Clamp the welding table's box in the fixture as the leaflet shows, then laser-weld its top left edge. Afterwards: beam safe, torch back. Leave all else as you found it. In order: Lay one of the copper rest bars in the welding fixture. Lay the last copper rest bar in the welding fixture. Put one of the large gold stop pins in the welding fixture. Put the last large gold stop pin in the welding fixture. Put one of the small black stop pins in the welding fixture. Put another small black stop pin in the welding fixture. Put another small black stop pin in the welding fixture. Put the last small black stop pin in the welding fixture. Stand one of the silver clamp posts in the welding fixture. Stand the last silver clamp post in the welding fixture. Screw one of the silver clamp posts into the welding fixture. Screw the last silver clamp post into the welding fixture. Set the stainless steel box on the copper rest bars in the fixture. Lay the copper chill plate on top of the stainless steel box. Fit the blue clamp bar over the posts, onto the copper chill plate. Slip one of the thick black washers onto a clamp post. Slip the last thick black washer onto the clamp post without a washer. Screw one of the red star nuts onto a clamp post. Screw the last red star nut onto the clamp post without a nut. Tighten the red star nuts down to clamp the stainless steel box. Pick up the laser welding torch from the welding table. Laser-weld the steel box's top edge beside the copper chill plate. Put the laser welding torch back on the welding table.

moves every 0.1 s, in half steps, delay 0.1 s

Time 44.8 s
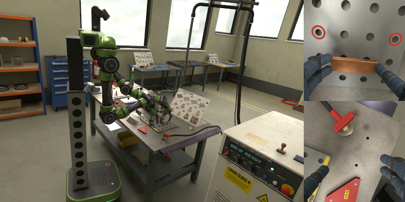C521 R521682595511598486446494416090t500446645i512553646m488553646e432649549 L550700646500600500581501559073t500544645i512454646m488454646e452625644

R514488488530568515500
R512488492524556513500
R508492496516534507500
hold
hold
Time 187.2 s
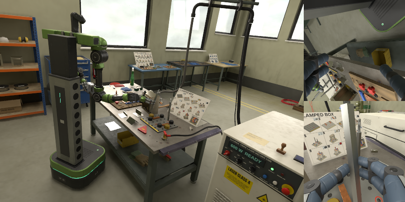C521 R520662660598518509511493401010t500485644i512512646m488512647e387659667 L331674739547569445496564576089t500554645i512447647m488447647e271653683

R530566407513534471500
R517566439507524482500
R506550472
hold
R499506499501502499500
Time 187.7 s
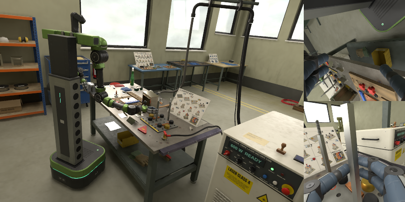C521 R525674644600500491491500400010t500485644i512512646m488512647e390659666 L331674739547569445496564577089t500554645i512447647m488447647e271653683

hold
hold
R499496501
R499500501
R499510504
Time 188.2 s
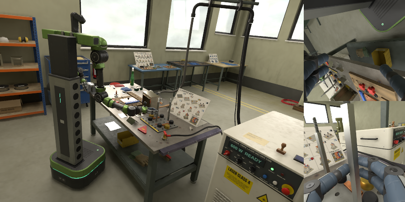C521 R525674644600500490490501400010t500485644i512512646m488512647e390659666 L331674739547569445496564577089t500554645i512447647m488447647e271653683

R500518506
R500524508
R501524507
R500522506
R499518501t500527486i500473485m500473485
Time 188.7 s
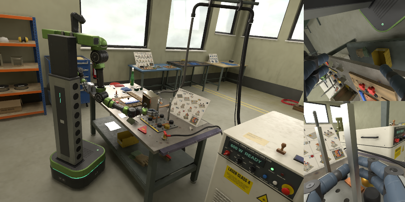C521 R526679645600500490490501400010t500485644i512512646m488512647e391659665 L331674739547569445496564577089t500554645i512447647m488447647e271653683

R497514500
R497512500
hold
hold
hold
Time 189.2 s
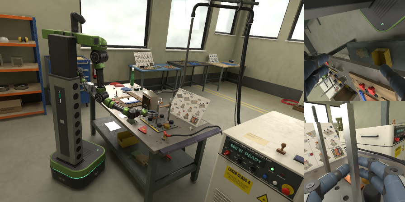C521 R526681645600499490490501400010t500485644i512512646m488512646e392659665 L331674739547569445496564577089t500554645i512447647m488447647e271653683

R496500501
R496496501
R496494501
R496490501
hold
R496490501499500499500
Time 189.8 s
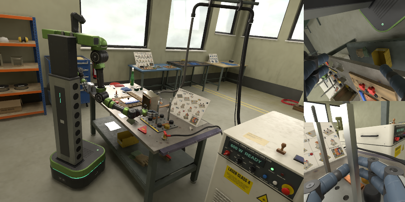C521 R526681645600500490490501400010t500485644i512512646m488512646e392659665 L331674739547569445496564577089t500554645i512447647m488447647e271653683

hold
hold
R496492501t500520491i500479490m500479490
R497496500t500507497i500493497m500492497
Rt500499500i500501500m500501500
Rt500499500i500502500m500502500
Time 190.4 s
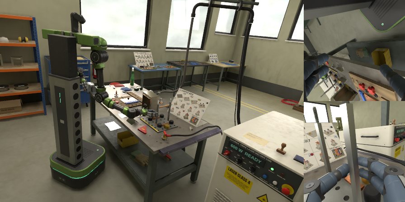C521 R526681645600499490490500400012t500484644i512513646m488513647e392659665 L331674739547569445496564576089t500554645i512447647m488447647e271653683

Rt500498500i500503500m500503500
Rt500497500i500504500m500504500
Rt500490501i500511500m500511500
Rt500492501i500509500m500509500
Rt500496501
